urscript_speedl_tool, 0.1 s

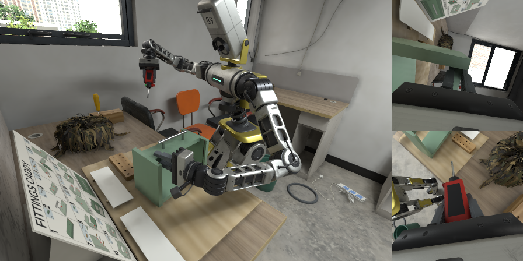R -248 232 1104, 8 84 -54, -99 2 -13, 42. L -104 362 538, -86 0 51, 0 -100 0, 16. Base. Camera 533, 3 43 90, 100 -6 0

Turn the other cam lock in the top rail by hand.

speedl(in_tool([0.000, 0.000, 0.000, 0.00, 0.00, 0.00]), a=5) # right
rq_move(181) # right
speedl(in_tool([-0.001, 0.004, -0.001, 0.00, 0.65, -0.01]), a=5) # left
rq_move(255) # left
set_base([0.000, 0.000, 0.00])
